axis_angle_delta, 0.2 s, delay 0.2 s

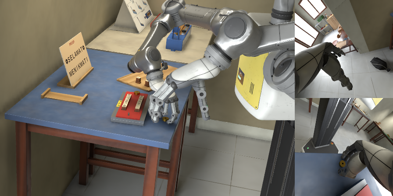R 326 -231 16, 0 0 -100, -53 85 0, 37, tips 14 24 134, 25 78 135, 7 78 135, -11 44 71. L 445 400 333, 0 0 -100, -100 0 0, 104, tips 9 10 133, 25 -112 135, 6 -113 135, -11 -113 131. Base. Camera 723 1407 815, -18 -90 -40, -98 15 9

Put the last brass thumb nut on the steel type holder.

right position: 0.0 0.0 0.0; rotation: 0.58 0.81 -0.10 0.2; gripper: 3.5; thumb: 0.0 0.3 0.0; index: 0.0 -0.1 0.0; middle: 0.0 -0.2 0.0; ring: 0.0 0.0 -0.1
left position: 0.0 0.0 0.0
